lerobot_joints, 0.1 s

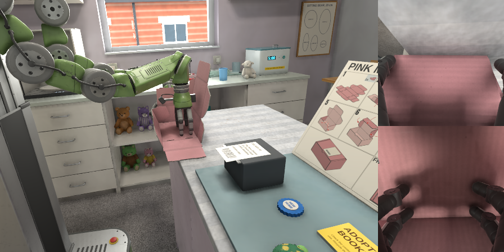R joints -27 18 32 53 45 -128 -19, 534 37 867, 1 0 -100, -3 100 0, 80, tips 18 -48 147, 18 48 147, -18 48 147, -18 -48 146. L joints 20 -5 53 46 94 -135 -141, 500 171 883, 1 -70 -71, 100 1 1, 126, tips 18 76 145, 18 -67 149, -18 -96 133, -18 92 136. Torso joints 743. Base. Camera 441 -850 1208, 12 93 -35, 99 -14 -5
{"right_j1.pos": -27.2, "right_j2.pos": 17.8, "right_j3.pos": 31.9, "right_j4.pos": 52.8, "right_j5.pos": 45.5, "right_j6.pos": -127.6, "right_j7.pos": -19.2, "right_grip.pos": 63, "right_thumb_x.pos": 18.4, "right_thumb_y.pos": -47.9, "right_thumb_z.pos": 146.8, "right_index_x.pos": 18.4, "right_index_y.pos": 48.0, "right_index_z.pos": 146.6, "right_middle_x.pos": -18.4, "right_middle_y.pos": 47.9, "right_middle_z.pos": 146.7, "right_ring_x.pos": -18.4, "right_ring_y.pos": -47.6, "right_ring_z.pos": 146.4, "left_j1.pos": 19.6, "left_j2.pos": -4.5, "left_j3.pos": 52.7, "left_j4.pos": 46.0, "left_j5.pos": 93.7, "left_j6.pos": -134.5, "left_j7.pos": -141.0, "left_grip.pos": 100, "left_thumb_x.pos": 18.4, "left_thumb_y.pos": 75.8, "left_thumb_z.pos": 144.6, "left_index_x.pos": 18.4, "left_index_y.pos": -67.2, "left_index_z.pos": 148.6, "left_middle_x.pos": -18.4, "left_middle_y.pos": -96.4, "left_middle_z.pos": 133.4, "left_ring_x.pos": -18.4, "left_ring_y.pos": 92.4, "left_ring_z.pos": 135.5, "t1.pos": 743.2, "forward.pos": 0.0, "left.pos": 0.0, "turn_left.pos": 0.0}

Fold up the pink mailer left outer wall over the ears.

{"right_j1.pos": -27.4, "right_j2.pos": 18.1, "right_j3.pos": 30.2, "right_j4.pos": 52.3, "right_j5.pos": 44.0, "right_j6.pos": -125.5, "right_j7.pos": -20.1, "right_grip.pos": 64, "right_thumb_x.pos": 18.3, "right_thumb_y.pos": -48.0, "right_thumb_z.pos": 146.9, "right_index_x.pos": 18.4, "right_index_y.pos": 48.7, "right_index_z.pos": 147.7, "right_middle_x.pos": -18.4, "right_middle_y.pos": 47.5, "right_middle_z.pos": 146.8, "right_ring_x.pos": -18.4, "right_ring_y.pos": -35.7, "right_ring_z.pos": 146.7, "left_j1.pos": 19.5, "left_j2.pos": -3.9, "left_j3.pos": 52.8, "left_j4.pos": 45.4, "left_j5.pos": 93.9, "left_j6.pos": -134.8, "left_j7.pos": -140.4, "left_grip.pos": 100, "left_thumb_x.pos": 18.4, "left_thumb_y.pos": 75.6, "left_thumb_z.pos": 145.1, "left_index_x.pos": 18.4, "left_index_y.pos": -66.9, "left_index_z.pos": 148.7, "left_middle_x.pos": -18.4, "left_middle_y.pos": -95.3, "left_middle_z.pos": 134.5, "left_ring_x.pos": -18.4, "left_ring_y.pos": 90.3, "left_ring_z.pos": 136.9, "t1.pos": 742.4, "forward.pos": 0.0, "left.pos": -0.1, "turn_left.pos": 0.0}
